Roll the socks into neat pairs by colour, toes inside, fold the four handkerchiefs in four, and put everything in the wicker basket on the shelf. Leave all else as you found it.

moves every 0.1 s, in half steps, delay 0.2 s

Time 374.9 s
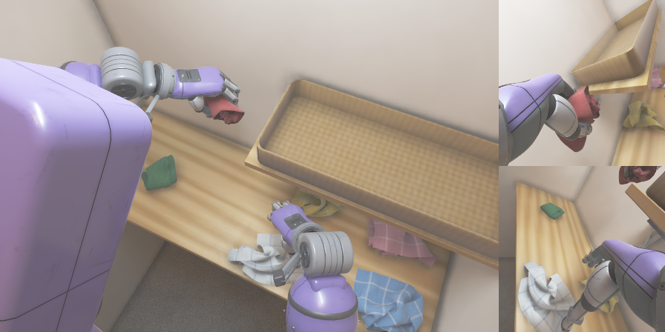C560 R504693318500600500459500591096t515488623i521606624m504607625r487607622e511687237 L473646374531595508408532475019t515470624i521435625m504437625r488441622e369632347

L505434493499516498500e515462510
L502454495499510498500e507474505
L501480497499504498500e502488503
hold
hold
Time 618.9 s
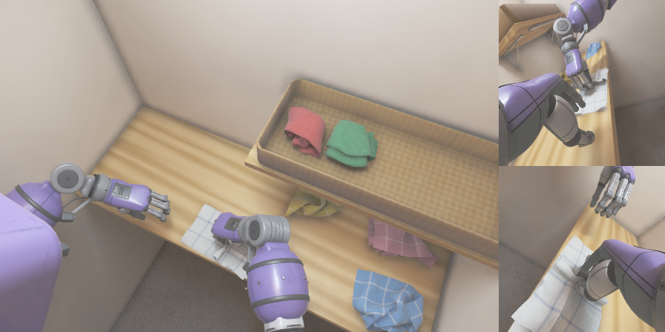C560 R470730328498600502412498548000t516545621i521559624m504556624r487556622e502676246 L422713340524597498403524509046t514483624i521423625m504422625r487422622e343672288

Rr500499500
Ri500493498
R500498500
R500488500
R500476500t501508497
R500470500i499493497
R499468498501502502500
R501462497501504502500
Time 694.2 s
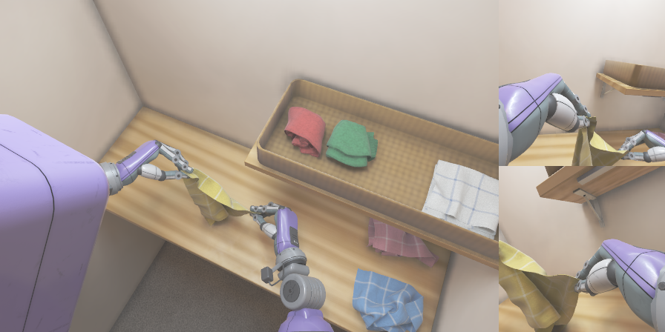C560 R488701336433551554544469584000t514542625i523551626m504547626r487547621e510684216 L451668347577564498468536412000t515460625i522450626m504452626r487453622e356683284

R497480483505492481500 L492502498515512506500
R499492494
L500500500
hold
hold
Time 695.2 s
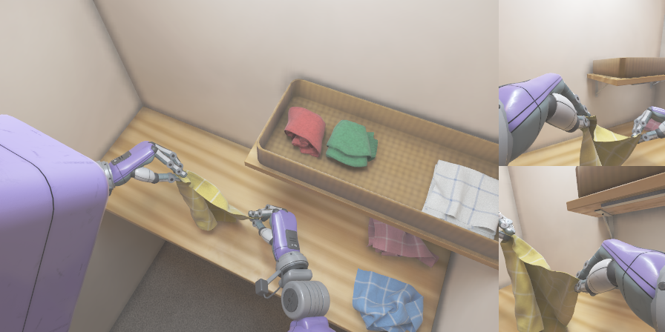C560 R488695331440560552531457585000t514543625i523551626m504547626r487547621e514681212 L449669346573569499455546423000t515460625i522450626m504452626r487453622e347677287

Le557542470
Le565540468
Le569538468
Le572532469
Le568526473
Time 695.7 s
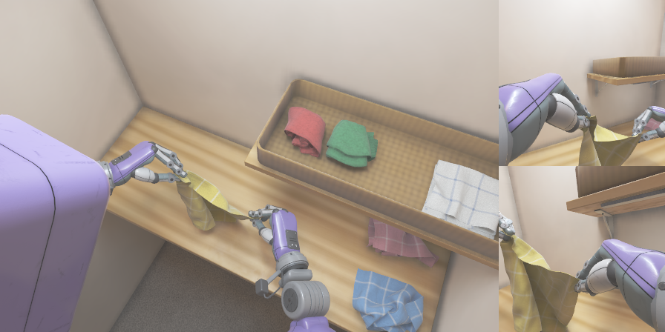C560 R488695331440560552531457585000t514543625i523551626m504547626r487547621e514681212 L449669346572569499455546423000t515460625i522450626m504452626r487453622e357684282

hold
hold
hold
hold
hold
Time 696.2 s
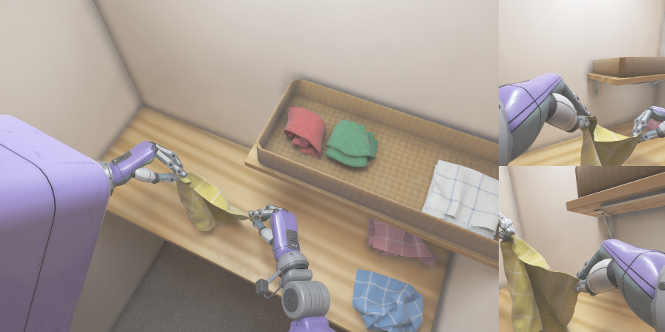C560 R488695331440560552531457585000t514543625i523551626m504547626r487547621e514681212 L449669346572569499455546423000t515460625i522450626m504452626r487453622e369689277

hold
hold
Re475516500
Re448528502
Re434532505
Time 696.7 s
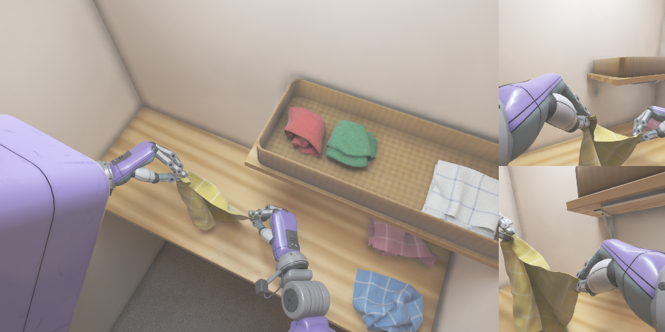C560 R488695331440560552530457585000t514543625i523551626m504547626r487547621e512682212 L449669346572569499455546423000t515460625i522450626m504452626r487453622e369689277

Re430530510
Re427528513
Re444520511
hold
hold
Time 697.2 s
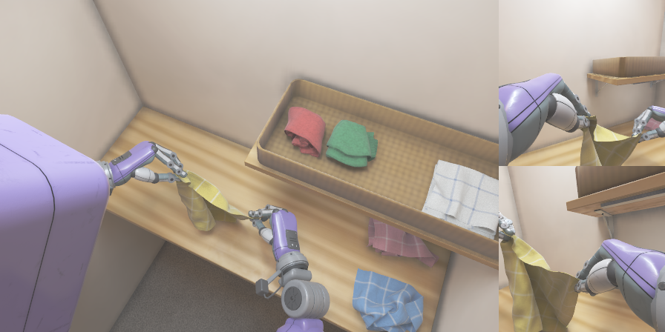C560 R488695331440560552531457585000t514543625i523551626m504547626r487547621e499689214 L449669346572569499455546423000t515460625i522450626m504452626r487453622e369689277

hold
hold
hold
hold
R501498497501500497500 L500500500502502499500
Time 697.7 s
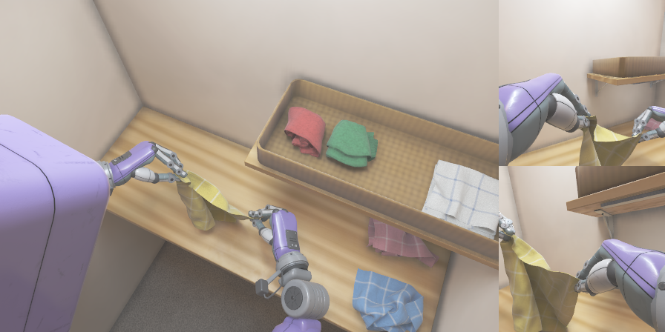C560 R488695331440560552531457585000t514543625i523551626m504547626r487547621e495690214 L449669346572569499455546423000t515460625i522450626m504452626r487453622e369689277

R499486489504496486500 L495502498511508503500
R498472480507492475500 L488504495518516508500e474492508
R496464477508490470500 L485506494525520511500
R497466479509490467500 L487506493525520511500
R495466480509490467500 L488506495526520510500
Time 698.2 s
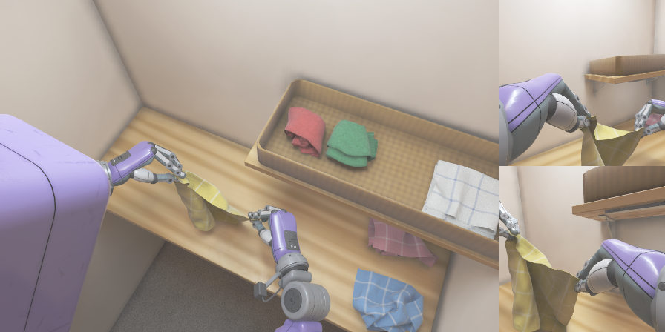C560 R488692329444564552524452584000t514543625i523551626m504547626r487547621e497689213 L447669346571571500450550429000t515459625i522450626m504452626r487453622e366688278

R495466480510490469500 L488504495524520510500
R496464481510490469500 L490506494524520510500
R497466483508490470500 L490506494524520510500
R497468486507490471500 L493506495523518508500
R495470487508490473500 L493506495521518509500
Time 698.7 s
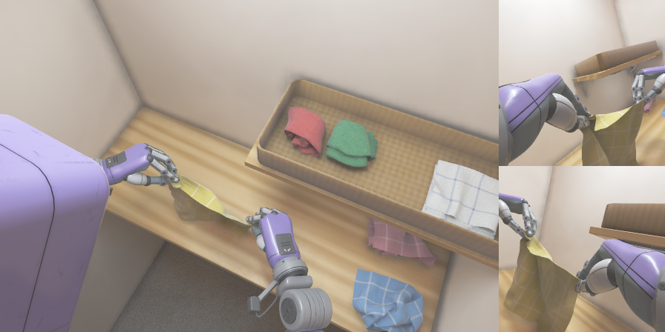C560 R488683324461574554500441581000t514543625i523551626m504547626r487547621e505686208 L444671344564577505433558454000t514459625i522450626m504452626r487453622e357684281

R495470487509490475500e518492499 L494506497521516509500
R496472489507492475500 L494506497518516508500
R497472490507492475500 L494506497518516508500
R496476493506492478500 L496504497516514507500
R498486497 L499502498509508504500
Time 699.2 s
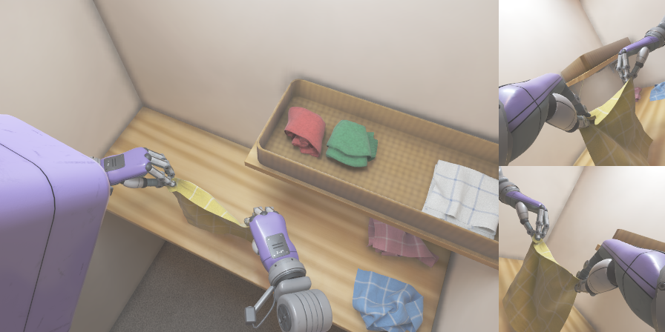C560 R487676321473578556481438576000t514543625i523551626m504547626r487547621e508684208 L442673343559580510424559474000t514459625i522450626m504452626r487453622e353682284

hold
R500500500500500500500
hold
hold
hold
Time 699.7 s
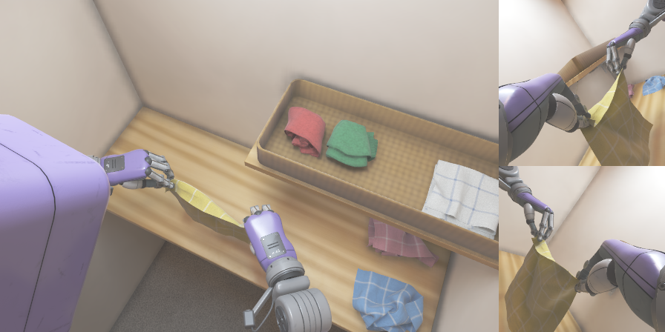C560 R487673320479579558472439574000t514543625i523551626m504547626r487547621e511682209 L441673343557581512421558483000t514459625i522450626m504452626r487453622e352681285

hold
hold
hold
hold
hold
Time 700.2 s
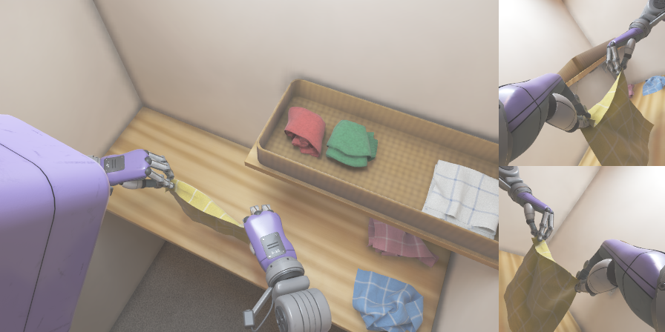C560 R487673320479579558472438574000t514543625i523551626m504547626r487547621e511682209 L441673343557581512421558483000t514459625i522450626m504452626r487453622e352681285

hold
hold
hold
hold
hold
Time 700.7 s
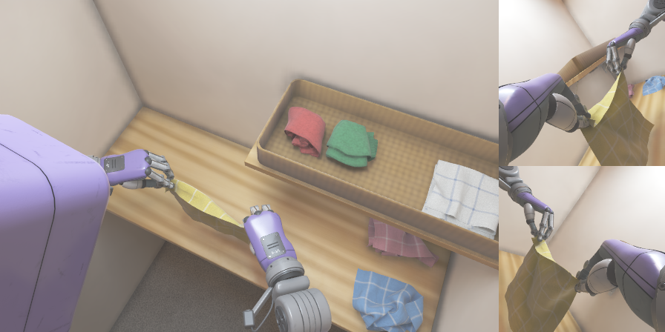C560 R487673320479579558472438574000t514543625i523551626m504547626r487547621e511682209 L441673343557581512421558483000t514459625i522450626m504452626r487453622e352681285

R494504481503490501500 L487502482502510499500
R488508463503480501500 L478506464501520497500
R485508453504476503500 L470506455501524497500
R485508453504476503500 L473508456501524497500
R481514451506480503500 L472512454501522497500
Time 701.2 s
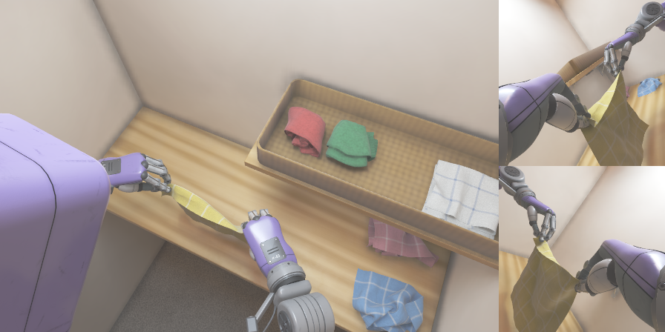C560 R486674316475578557468438571000t514543625i523551626m504547626r487547621e514680205 L439674340559581508420559488000t514459625i522450626m504452626r487453622e350680284

R479520450507484505500e501476444 L475518452499518498500
R478522448508484507500e488484447 L476520449499514498500
R478524448507484505500 L476524449499514498500
R485536465504492503500 L483538466
R490550483501500502500 L490550483500504500500e508508466
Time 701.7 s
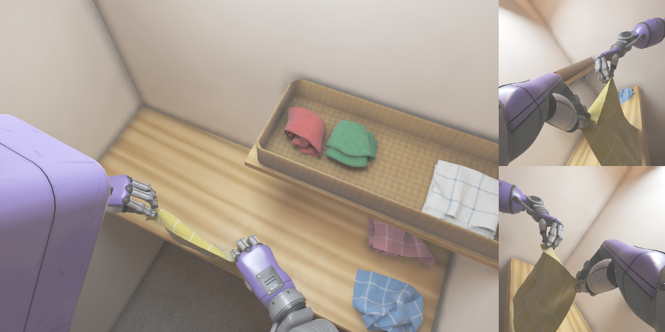C560 R480677304463574556459432561000t514543625i523551626m504547626r487547621e518672191 L433677327561579499421561502000t514459625i522450625m504452626r487453622e344678275

R493560492500504500500 L496560493
R497556495500506500500 L498556497
R504540507499508498500 L504540507
R511522524496512497500 L511522524
R514512533496514497500 L515512535
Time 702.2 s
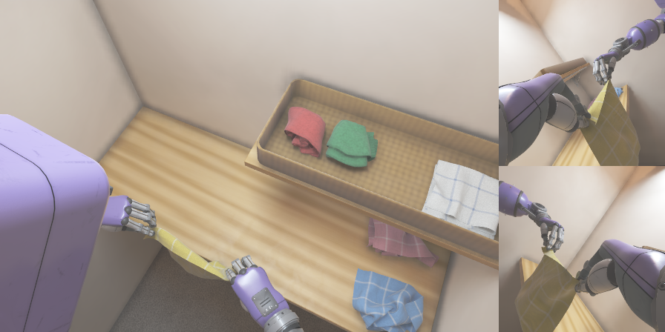C560 R478689298461572557459431559000t514543625i523551626m504547626r487547621e510674185 L430689322561579496421562505000t514459625i522450625m504452627r487453622e345680267

R515512535495516498500 L518512536
R514510533495516498500 L517510534501502502500
R515506535494516497500 L517508534499502503500
R516506537494516497500 L516508537500502504500
R516508537494516497500 L519508538500504504500
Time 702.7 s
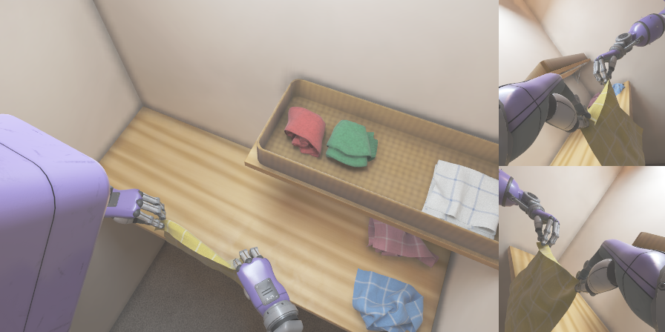C560 R481694307470575559466434567000t514543625i523551626m504547626r487547621e508678190 L434694330561579495421561506000t514459625i522450625m504452627r487453622e350682276

R516508537494518497500 L519508538
R516508537494518497500 L519508538502502503500
R517510539495518498500 L518510536500502504500
R517514539495518498500 L518512540500504504500
R517514539494520497500 L521516541500504504500
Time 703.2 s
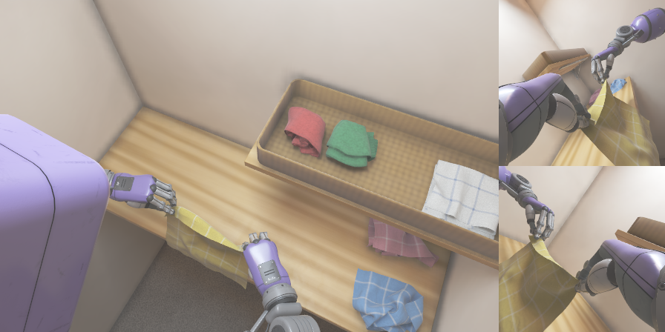C560 R486696315480579558474438574000t514543625i523551626m504547626r487547621e502684197 L438696338558581494420559508000t514459625i522450625m504452627r487453622e354682284

R518514540494520497500 L521516541503502505500
R518514540495520498500 L520516539503502505500
R518516540495520498500 L520514539500504504500
R515516540495518498500e473512542 L520516539500504504500
R515516540493516499500e492506539 L519516538501502506500
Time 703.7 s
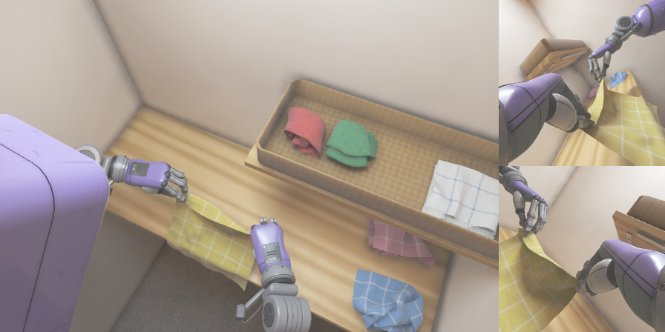C560 R490700325491582557487443581000t514543625i523551626m504547626r487547621e491690208 L443700349555583493417555511000t514459625i522450625m504452627r487453622e361681295

R517516539493516499500e497504539 L519518538501502506500
R517516539493518499500e494504538 L520516539502502503500
R516518537493518499500e494504538 L519518538500504504500
R515516535495516498500e495502535 L517516534501502506500
R510516522496512497500e496500521 L510516522502502503500
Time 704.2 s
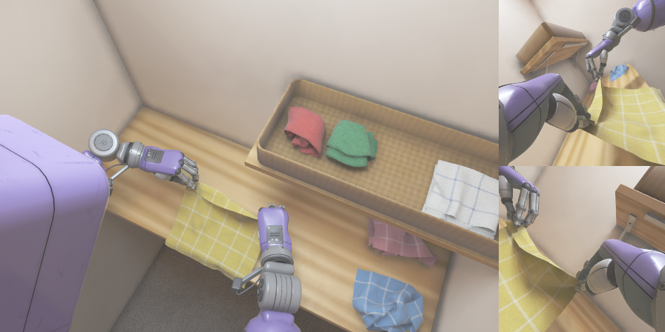C560 R495704335499585552499448585000t514543625i523551626m504547626r487547621e487692218 L448704359551586492416552513000t514459625i522450625m504452627r487453622e370678305

R503518505497508499500e497500504 L502518503
R497520495e496500493 L497518495
R495518491498504501500e497500490 L496518493
R493512488e501500486 L494512490
R492510482497502499500e505500481 L491510480
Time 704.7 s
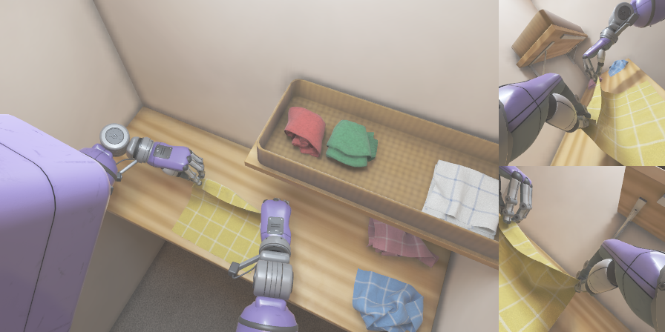C560 R497709340505587549507451587000t514543625i523551626m504547626r487547621e486692222 L450709363549587491415550515000t514459625i522450625m504452627r487453622e375677309

R490506478497500499500e506498478 L487506477
R489504476497500499500e506498478 L489504476
R492502486498500501500
L497504495
hold
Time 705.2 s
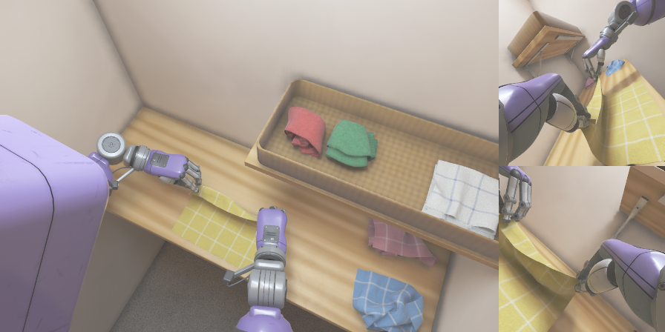C560 R495711335505588547508453588000t514543625i523551626m504547626r487547621e487692217 L447711358549587491415550515000t514459625i522450625m504452627r487453622e371679304

L500500500
hold
hold
hold
R494508490500504500500e498500488 L493508495501502502500
R491514480500506500500e493498476 L486514487500506504500
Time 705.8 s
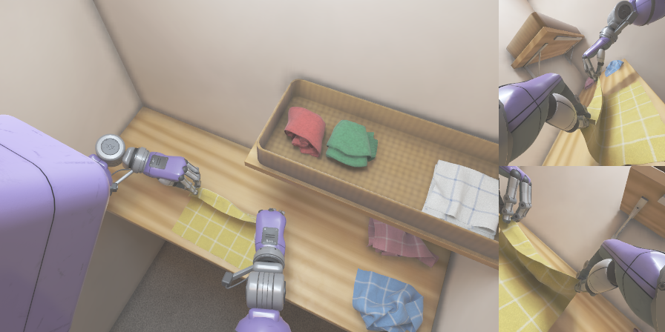C560 R495711334505588547509453588000t514543625i523551626m504547626r487547621e487692217 L447711358549587491415550515000t514459625i522450625m504452627r487453622e371679304

R486518476500508500500e490498474 L481518483500508504500
R486518476500508500500e490498474 L481516483500508504500
R485522474e487500473 L482522480500506504500
R485524474498502501500e485498474 L485522477
R485524474e486498476 L485526474501500502500
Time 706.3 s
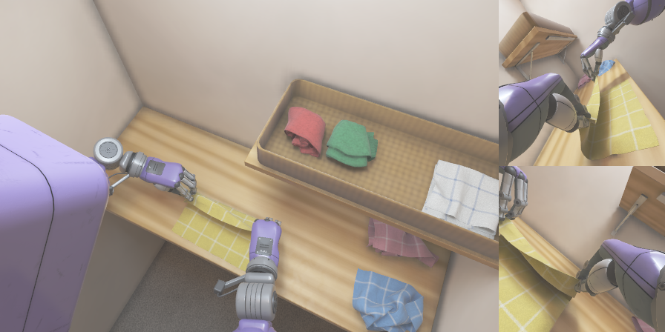C560 R492715329508588546514453587000t514543625i523551626m504547626r487547621e485691212 L444715354546588489414547520000t514459625i522450625m504452627r487453622e369679303

R485524474497500499500e495496475 L487524473502500503500
R485526474496500500500e505496476 L488524475500500504500
R488520479496500500500e504494482 L489520476500500504500
R490522478494500501500 L487522477500500504500
R488520479494500501500 L487520477502500503500
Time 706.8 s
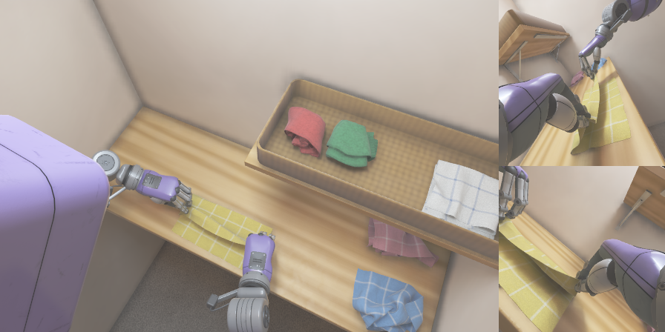C560 R489721323508589544514455588000t514543625i523551626m504547626r487547621e483691206 L440721348543590490413544521000t514459625i522450625m504452627r487453622e365681298

R488522479494500501500 L488522479501500506500
R490520483496500500500 L490520483
R491520484496500500500 L493520483500500504500
R491518484496500500500 L493518483502500503500
R494512490 L496510489
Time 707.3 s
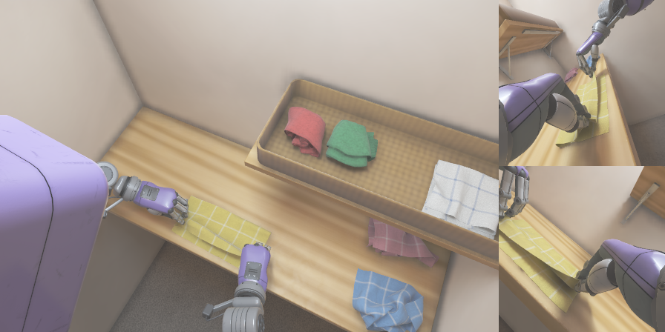C560 R486726318507591540514459590000t514543625i523551626m504547626r487547621e482690202 L437727342539591490411541521000t514459625i522450625m504451627r487453622e362682294

R497506495498500501500 L497504495501500502500
R500500500
hold
hold
R500498500497500499500 L498500501500500504500m501507496
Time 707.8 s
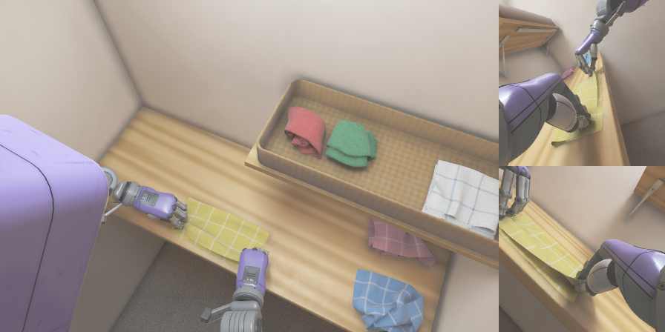C560 R485728316506592539515461591000t514543625i523551626m504547626r487547621e481689200 L436728341538592491410539521000t514459625i522450625m504451627r487453622e361682291

R502498499494500501500t502513496i498491497m500497498r500501500 L498498501501500506500t503485495i498508497m501505497r500499500
R501498497492500502500t501501498i498501499m500505499r500507501 L499498503502500508500t502497498i499498499m500496498r500492500
R501498497489500501500t501500499i498499499m500503499r500504500 L498498501502500508500t501499500m500497499r500495500
R499498498491500500500t501494499i498505499m500509500r500508500 L498498501502500508500t502505500i500492500m500492499r500491500
R499498498489500501500t503498499i500505500m500502500r500502500 L497498499501500511500t503501500i500494500m501497499r500498500
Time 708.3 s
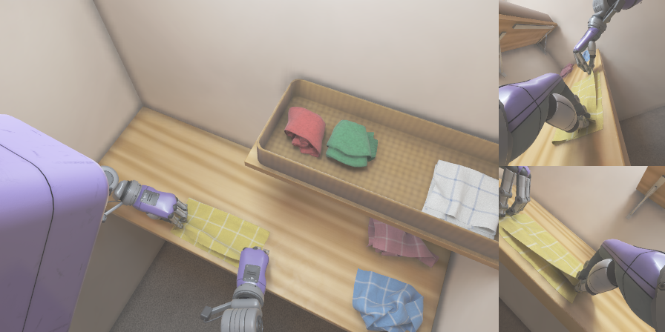C560 R485728315506594534515466593000t513541625i521550626m504550625r487552622e482690202 L436728341533594492408534522000t513460624i521450625m503448626r487448622e360682292

R499498498488500502500t503493499i500510498m500508500r500507500 L498498501503500514500t503506499i500486499m501491499r500493500
R501498497483500503500t502496500i500506498m500504500r500502500 L497498502505500518500t501502500i500495499m500498500r500498500
R500498496480500505500t500493500i500508499m500508500r500507500 L498498501505500520500t500506500i500494500m500494500r500493500
R498498497480500505500i500503501m500504500 L496498500504500519500i500499500
R498498497483500503500t499492500i500507501m500509500r500510500 L496496500504500516500t500509500i500494500m500492500r500490500
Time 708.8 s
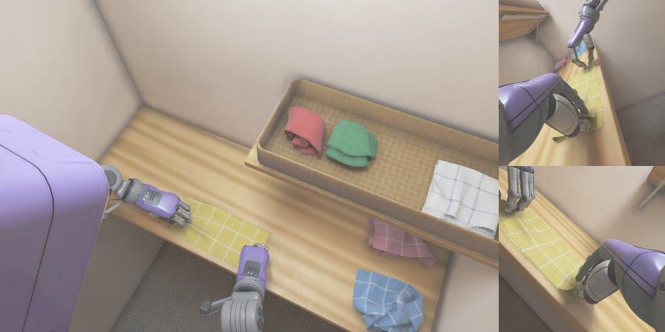C560 R485728314504597523515476596008t516535624i521559624m504558625r487557621e484690204 L435728341522597495405523522009t516464624i521439625m504441625r487442622e359681294

R498496497487500501500t500496500i500503501m500504500r501505500 L494496501502500512500t500503500i500499500m500498500r500497500
R500496496489500501500t500492500i500507500m500508500r501509500 L497496502501500511500t500507500i500494500m500494500r500494500
R500494496492500502500t500497500i500502500m500503500r500503500 L497494502502500508500t500502500i500498500m500498500r500498500
R500486496494500501500t500493500i500507500m500507500r500507500 L496486500t500508500i500492500m500492500r500492500
R500476496t500497500i500503500m500503500r500502500 L496478500t500502500i500498500m500498500r500498500
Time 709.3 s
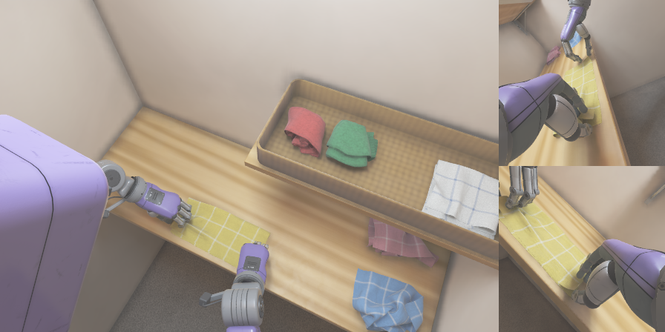C560 R484727312502599510516490598027t515526624i521568625m504568625r488569621e485691210 L433727342509600498403509523025t515473624i521433625m504433625r487432622e358679296

R500472496t500495500i500505500m500504500r500504500 L496474500t500506500i500495500m500495500r500495500
R501472497m500502500 L498472501t500502500i500498500m500498500r500498500
R501472497m500503500r500503500 L497470499t500504500i500496500m500496500r500496500
R499474498 L497474499
R499484498m500501500 L498484501
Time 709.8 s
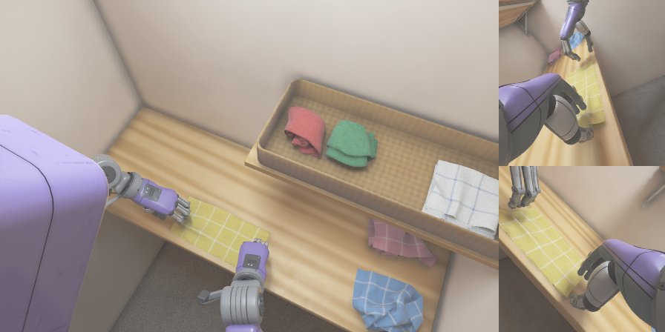C560 R484721311502600509516491598037t515521624i521573625m504573625r488573622e486691210 L432721342509600498403509523035t515478624i521428625m504428625r487427622e357678297

hold
R500500500
L500500500
R498498501500498500500t500498500i500502500m500501500r500501500 L497498499t500501500m500499500
R492498509500486500500 L485494502500496496500
R485498518500474500500t500497500i500503500m500502500r500502500 L472490504499490494500i500499500r500499500
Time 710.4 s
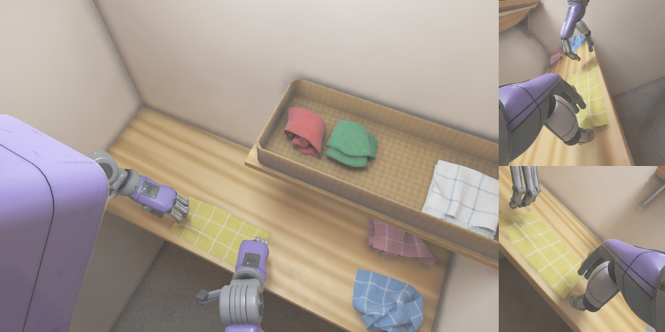C560 R484718311502600508515491598039t515520624i521574625m504574625r488575622e486691211 L432718342509600498403509523040t515480624i521426625m504426625r487425622e355677298

R481500524497466499500 L466490505499486489500t500501500
R478498526497464499500t500497500i500502500m500503500r500503500 L465488503499486489500t500502500i500498500m500499500r500498500
R477498524497464499500m500502500r500502500 L465488503499486489500
R479498523498464501500t500497500i500502500m500503500r500503500 L465488503499486489500t500502500i500498500m500498500
R481500522498464501500 L465490503499486489500
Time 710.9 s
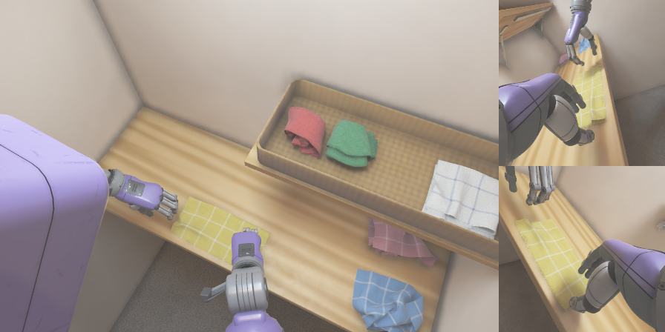C560 R480718316501600507491493599045t515517624i521577625m504577625r488578622e493690217 L425716343516599498402516513042t515482624i521424625m504424625r487424622e350676293

R479498523498464501500t500498500i500503500m500502500r500502500 L465490503499486489500r500499500
R477498524498464501500 L465488503499486489500t500501500i500499500m500499500e482500469
R477498524498464501500r500501500 L468488504499488489500
R480504525497464499500 L479494503
R480508525497464499500
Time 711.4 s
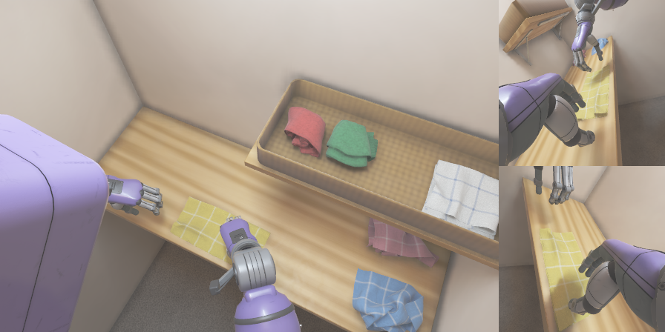C560 R473718323498600505457495590051t514514624i521580625m504580625r488580621e503687229 L416712344526596500404526500046t515484624i521423625m504422625r487422622e342675284

R480512525499464498500
R477512524499464498500
R477514524497466499500
R479514523497466499500
R479514523499466498500
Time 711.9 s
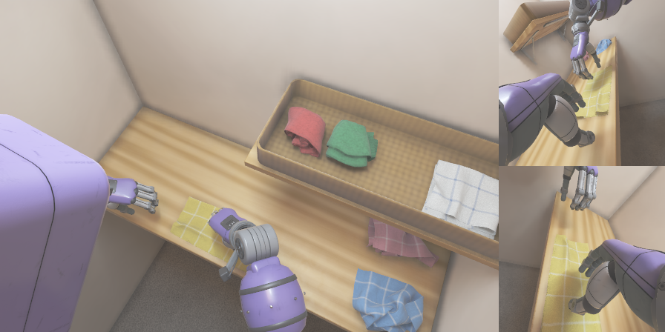C560 R469720328499600503433497574051t514514624i521580625m504580625r488581621e506684239 L415712344527596500404527499046t515484624i521422625m504422625r487422622e342674284

R479512523498464497500
R477512524498464497500
R479512523497468499500 L500500500500498500500
R486516515497478499500
R496518505
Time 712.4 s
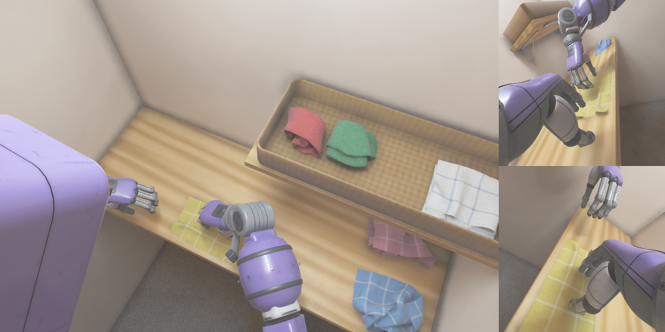C560 R463723334500600501414500551051t514514624i521580625m504580625r488581621e505680252 L415712344527596500404527499046t515484624i521422625m504422625r487422622e342674284

R500522500
R502520499
R500516500
R500514500
R500512500
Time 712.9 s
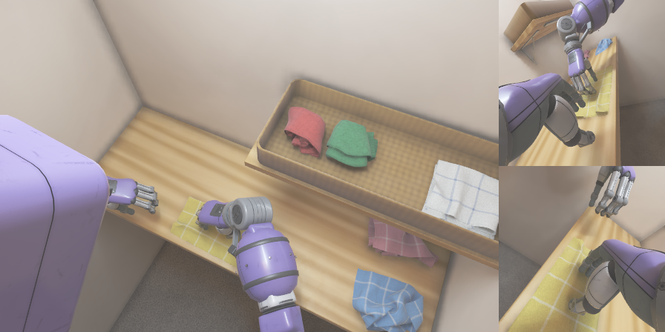C560 R462728335501600500410501545051t514514624i521580625m504580625r488581621e503678257 L415712344527596500404527499046t515484624i521422625m504422625r487422622e342674284

R500510500
hold
hold
R502504499501500502500t501501500r500498500 L500500500
Rt501506500i500497500m500499500r500494500
R502504499501500502500t501514499i500493500m500497500
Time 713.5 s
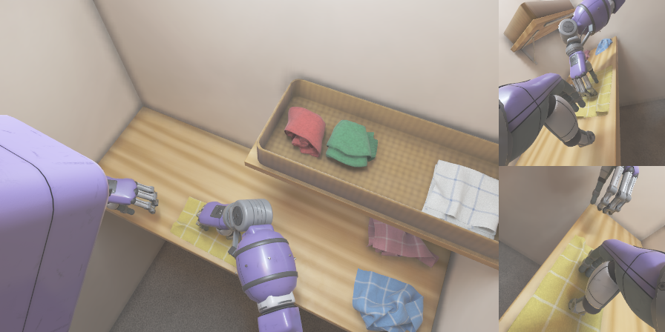C560 R462730336500600500411500545051t514514624i521580625m504580625r488581621e502679256 L415712344527596500404527499046t515484624i521422625m504422625r487422622e342674284

Rt502520497i500489499m500495499
Rt501520496i500489498m500494499r500497500
Rt501515497i500490498m500493499r500495500
Rt500505500i500494500r500494500
Rt499486504i500504502m500500502r500499500
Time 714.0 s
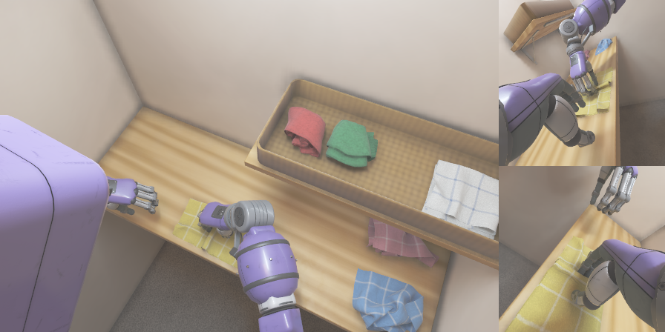C560 R462730336499600501410499545023t516534621i521569624m504574624r488574622e502679256 L415712344527596500404527499046t515484624i521422625m504422625r487422622e342674284

Rt499490504i500504502r500498500
Rt499497501i500501501m500500501r500496500
Rt500504500i500497500
Rt500503500m500498500r500496500
Rt500507498i500495499m500497499
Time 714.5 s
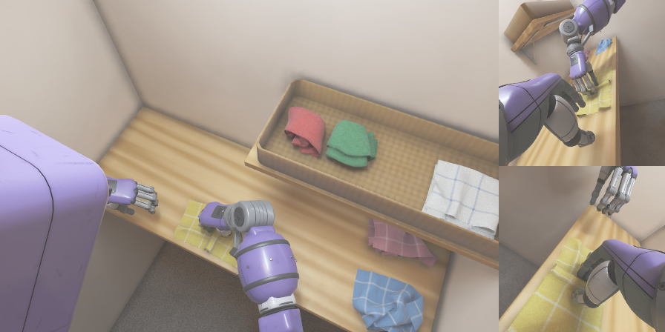C560 R462730336499600501411499545025t515530623i521568625m504572625r488568622e502679256 L415712344527596500404527499046t515484624i521422625m504422625r487422622e342674284

Rt501510497i500493498m500496499r500498500
Rt501507498i500495499
Rt500501500i500499500m500499500
Rt499497502r500499500
Rt499496502i500502501m500500501r500498500
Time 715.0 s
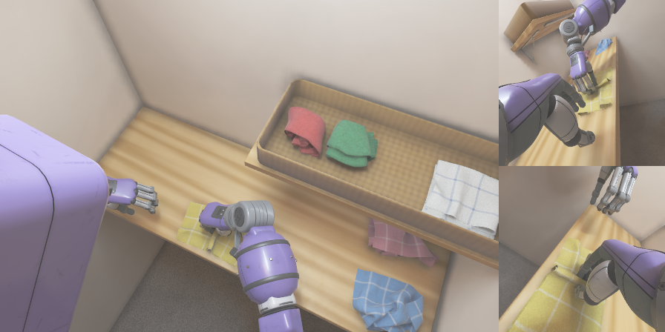C560 R462730336499600501411499545011t516539621i521562624m504568624r488564622e502679256 L415712344527596500404527499046t515484624i521422625m504422625r487422622e342674284

Rt500496502
Rr500498500
Rt500496501
Rr500499500
R500504500501500502500
R502504499503500505500t500495501m500499500r500501500
R502502499503500505500i500500501m500496501r500502500
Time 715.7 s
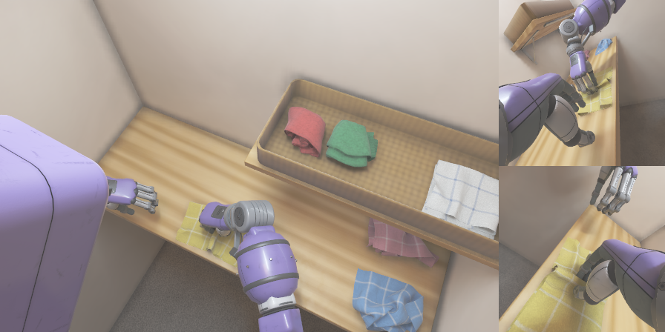C560 R462730336499600501411498545014t516536623i521563625m504567625r488561622e502679256 L415712344527596500404527499046t515484624i521422625m504422625r487422622e342674284

R502504499502500503500
R502504499t500498501m500501500r500499500
Rt500506499i500496499m500499499r500497500
Rt501512497i500493497m500498498r500496500
Rt501513496i500492497m500496499
